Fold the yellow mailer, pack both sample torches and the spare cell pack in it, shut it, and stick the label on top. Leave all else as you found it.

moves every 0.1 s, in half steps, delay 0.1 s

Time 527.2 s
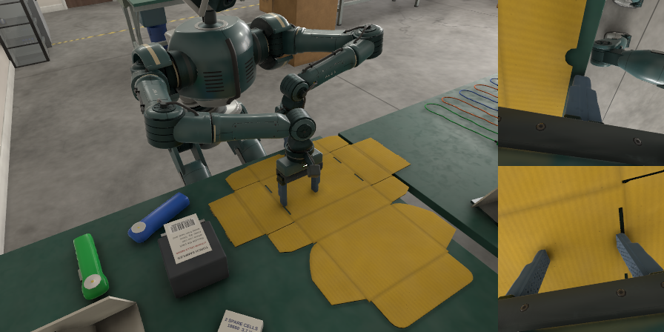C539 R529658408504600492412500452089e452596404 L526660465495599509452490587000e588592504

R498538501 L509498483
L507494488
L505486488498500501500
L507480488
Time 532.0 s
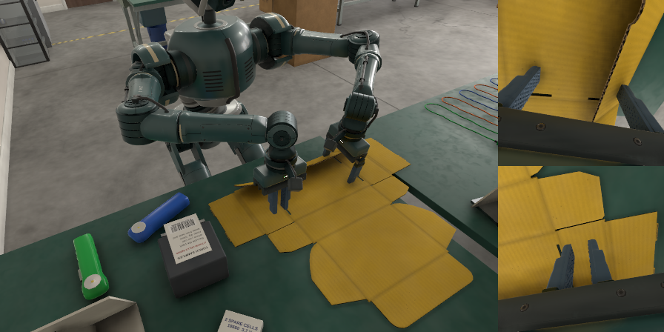C539 R513646386498600494412496452020e440591401 L559657434492598515453483586103e584594497

R459494433502500508500
R468496449
R483500472499500502500
hold
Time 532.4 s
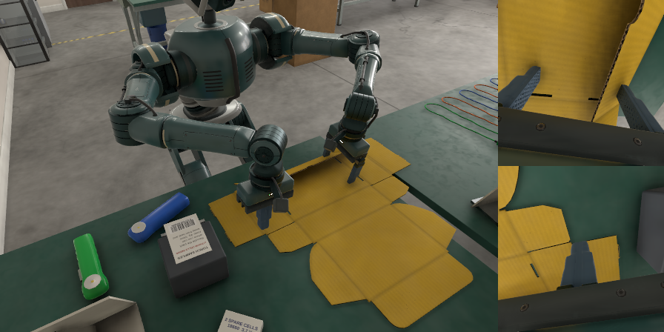C539 R502644371494600496413492452000e436591400 L559657434492599515453483586103e584594497

hold
hold
hold
R505504496
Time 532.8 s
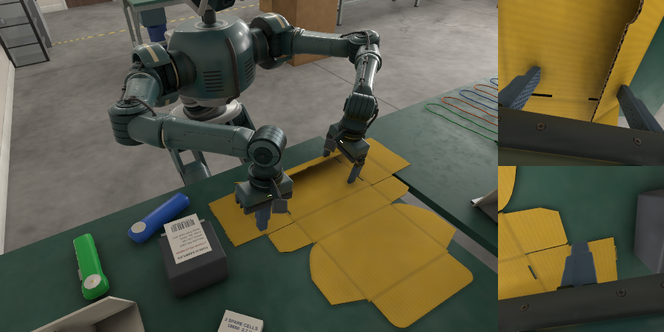C539 R502644371493600495413492452000e436591400 L559657434492599515453483586102e584594497

R505506496
hold
hold
R503504497
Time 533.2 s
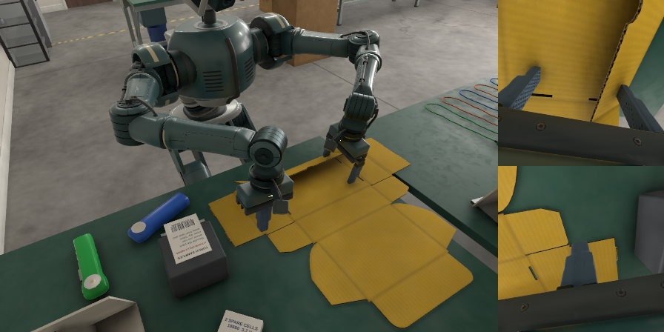C539 R503645371493600495413492452000e437591400 L559657434492599515453483587102e584594497

hold
hold
hold
hold
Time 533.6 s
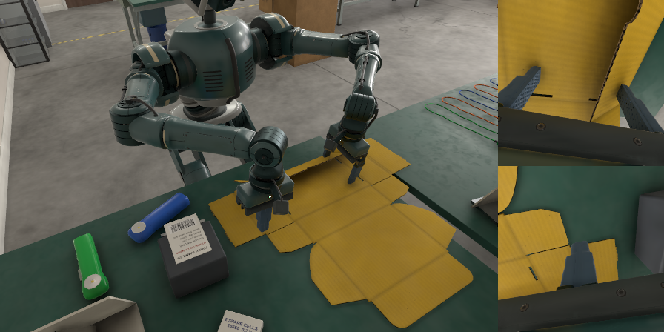C539 R503645371493600495413492452000e437591400 L559657434492599515453483587102e584594497

hold
hold
hold
R501524498
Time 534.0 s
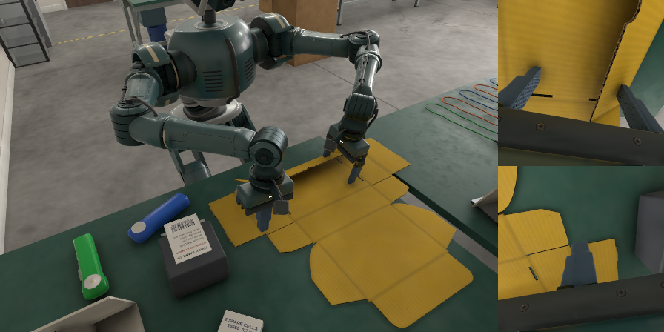C539 R503645371493600495413492452000e437591400 L559657434492599515453483587102e584594497

R504544499
R504558499
R506560500e508516500
R507552502e508516500 Le507502510
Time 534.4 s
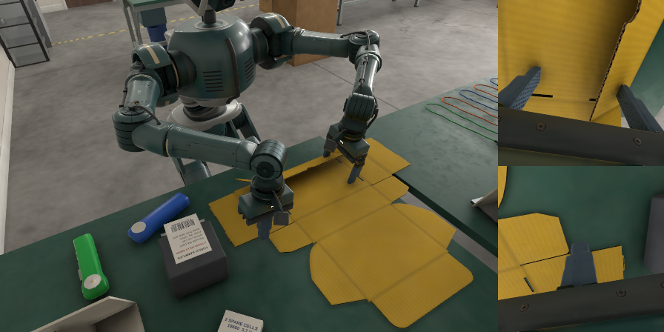C539 R503654371493600496413491452000e437595400 L559657434492599514453483587102e584594497

R509536502
R514522504
R519512507
R519510509
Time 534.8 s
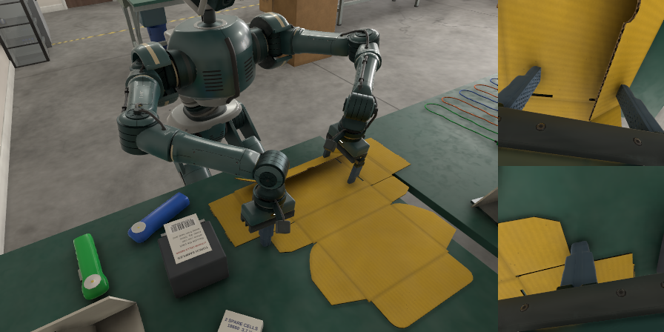C539 R504659371492600495412491453000e439597400 L559657434492599514453484587101e584593497

R517504507
R514494504
R514480504
R514470506
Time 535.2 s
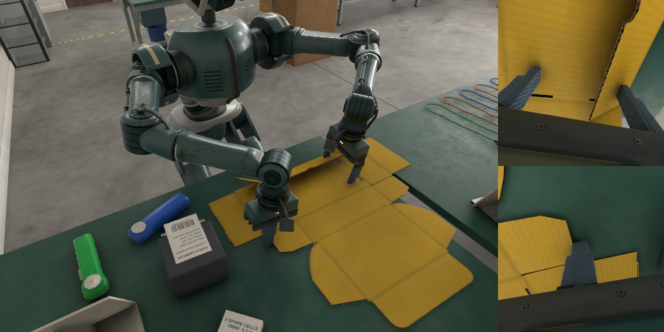C539 R506658372492600495412490453000e440597400 L559657434492599514453483587102e584593497

R517470507
R519474509
R522472512
R530468516
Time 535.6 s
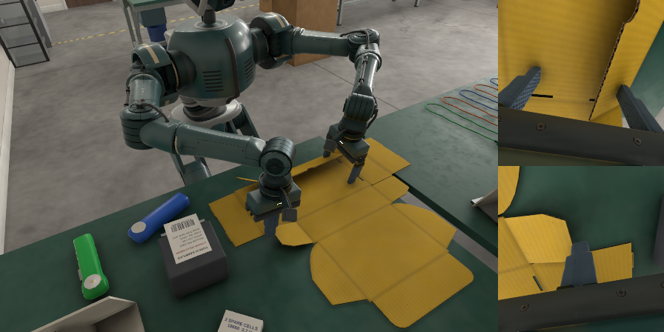C539 R507651373492600495412490453000e441594401 L559657434492599514453484587102e584593497

R539466520
R547468524
R552476526
R554486528
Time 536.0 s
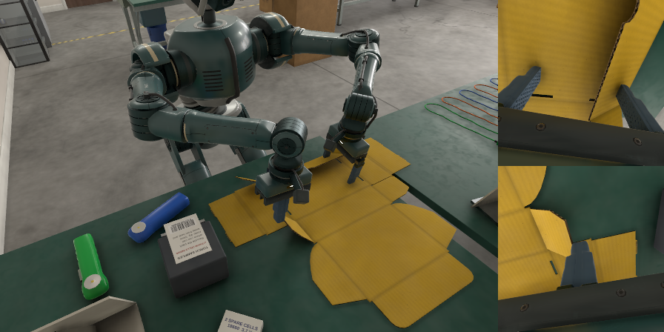C539 R513642376492600495412490453000e446590402 L559657434492599514453484587101e584593497

R551492524501498498510
R533480505493500496508
R516472489485500492523
R504480486487498491500
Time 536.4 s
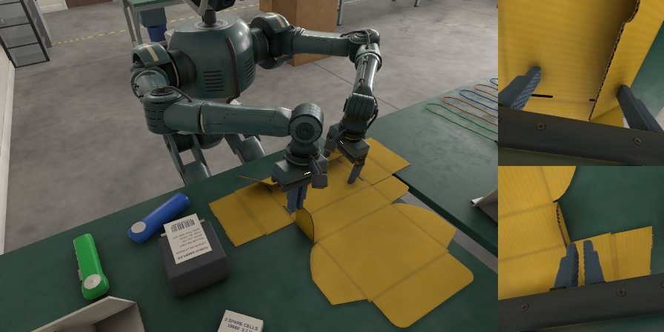C539 R521639380493600493412491452009e453588405 L559657434492599514452484586102e584593497

R498492486492498494529
R496500487495500497500
R497502489498500499528
R495502489498500499500
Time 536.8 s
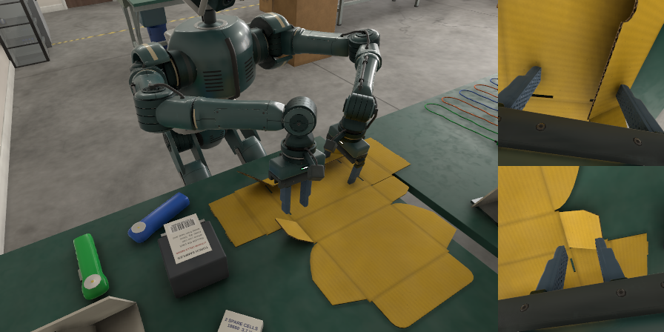C539 R521636378498599485412491452038e450586404 L559657433492599514452484587101e584593497

R495502489495500497527
R495504489 L503530497493500496510
R497508489498500499519
R498522486495500497500
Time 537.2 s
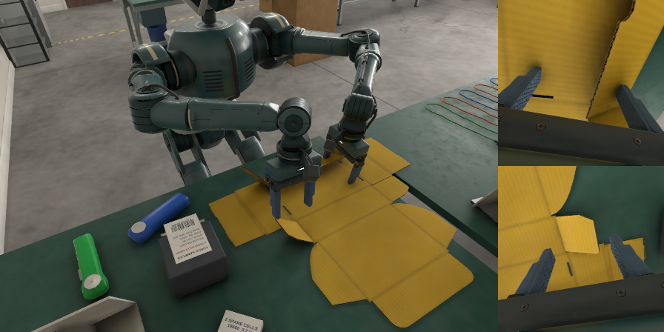C539 R519636375500598482412492453078e447586403 L559658434493599513452485587104e584593498

R502538485495500497500 L505530496494500495494
R507554483497500497500 L505528496495500497500
R512562484497500497481
R516546491501500496500
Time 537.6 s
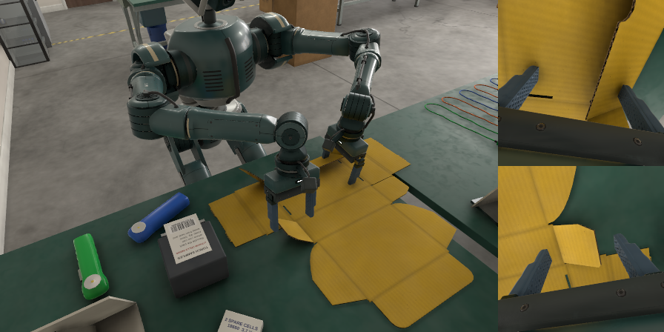C539 R520644372503598479412492453084e446589402 L559658434494599511452488587107e584593498

R520520498502498493468
R521506502504498493500 L503526497498500499504
R522502504504500493468
R528502508504498493500 L503526497
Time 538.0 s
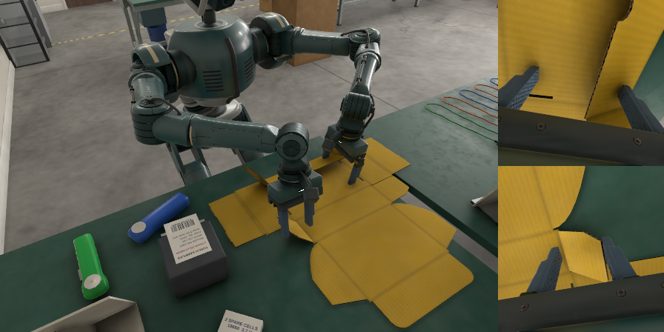C539 R523648372506598480412496453054e447593402 L559658434494599510452488587106e585593499

R528502510503498495468
R526498509 L503526497
R525494507
R518496503
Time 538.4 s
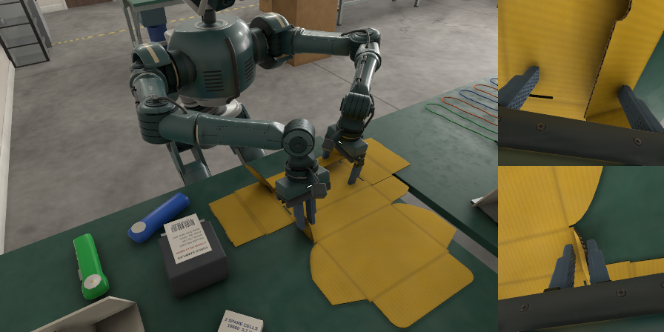C539 R528647375510598481412500452014e450593403 L559658434494599510452489587106e585593499

hold
hold
R502502499500500500486
hold
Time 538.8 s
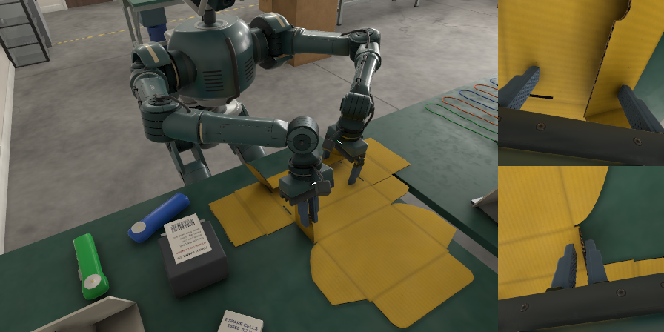C539 R530646375510598481412500452014e451592404 L559658433495599510452489587105e585593499

hold
hold
hold
hold
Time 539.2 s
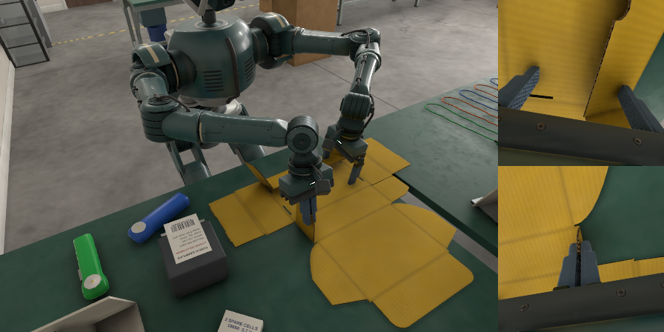C539 R530646375511598481412500452003e451592404 L559658433495599510452489587105e585593499

R499502498
R493494511498500501500
R485484527496500499500
R477480540496500499500e462474493
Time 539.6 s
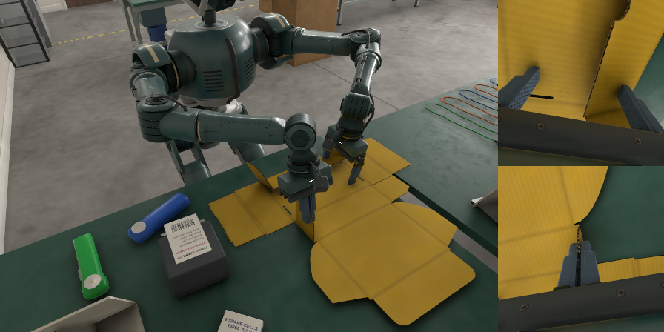C539 R529645376512597480412500452003e450592403 L559658433495599510452489587105e585593499

R475482547498498499500
R476490551496498499500
R476496553496498499500
R475506556498496499500
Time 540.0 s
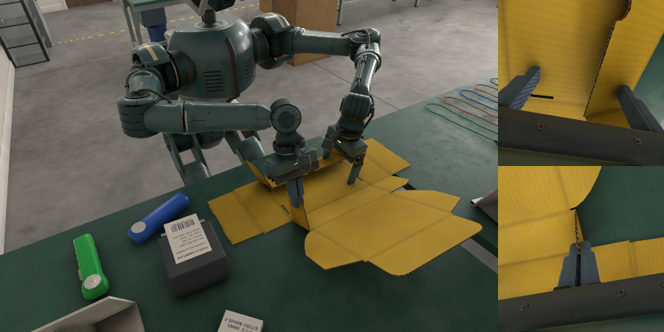C539 R523641386515595472411500454002e441587402 L559658433494599510454489588103e585593499

R475516556499496498500
R476526553498496501500
R477536549498496501500
R480544544500496500500
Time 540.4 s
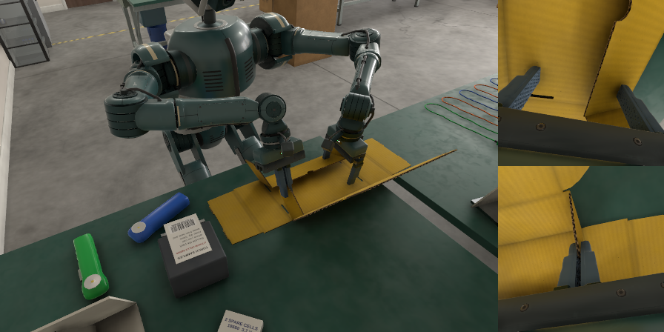C539 R518643395518593467412500453003e435586401 L559658433494599510454488588103e585593498

R484550538498496501500
R489552526501498502500
R494550514502498501500
R499536504
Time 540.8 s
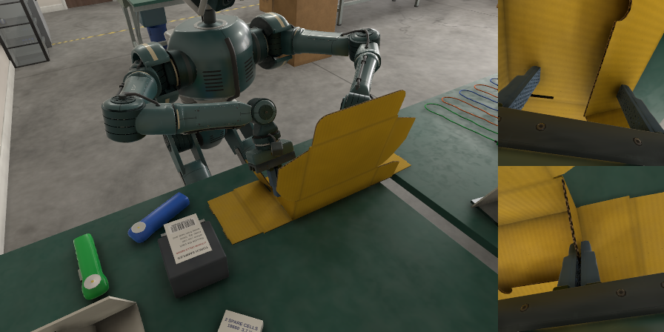C539 R515650402520591464412500453002e433589400 L559658433494599510454488588103e585593498

hold
hold
hold
R505518494 L507500502494496502500
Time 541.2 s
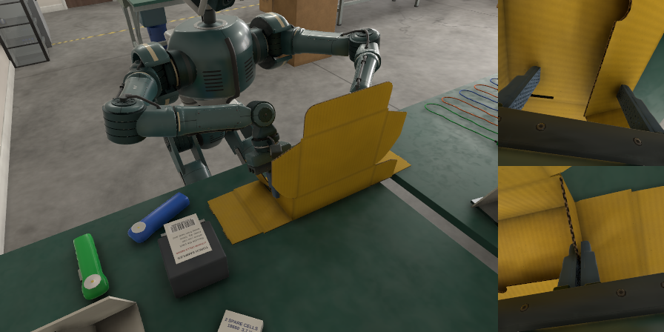C539 R514652403520591464412500453002e433590400 L559658433494599510454488588103e584593498

L507470504489496505500
L506430507481498508500
R500512500 L505402511478498511510
R499512502 L521408515484480509500e522464558
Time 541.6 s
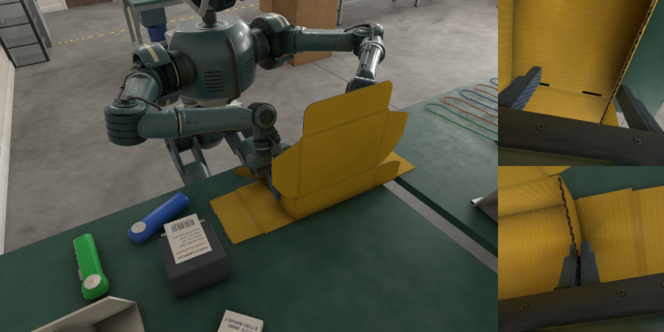C539 R515653402519591464412500452002e433590400 L560648435489599500453495588101e588591504

R499512504 L541430519490458509500
R497512505 L558460520498436507500
L573488520506418505500
L577500521510414505500e509492537
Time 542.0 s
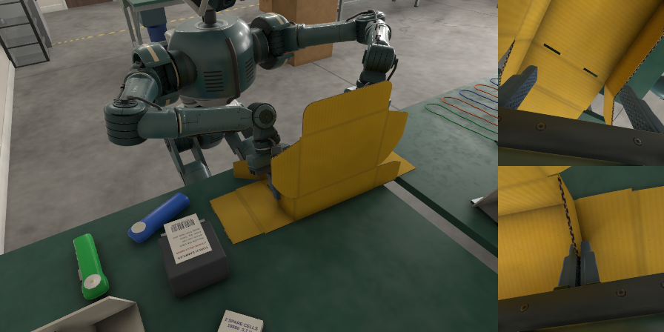C539 R515653402520591464412500452002e433590400 L571635439486599489424497565110e592586517

L578500523508414506500
L580500522507412504500
L579502520509412503500
L580502516507414504500
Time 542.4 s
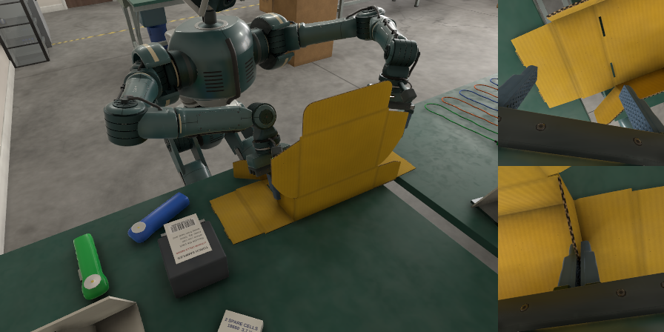C539 R515653402520591464412500452002e433590400 L588635444490599488400491503110e594585525

L582502501503420503500e501496502
L576506461495446497500e493496471
L565510424488476493500e487504443
L550514416483494493494e486512439
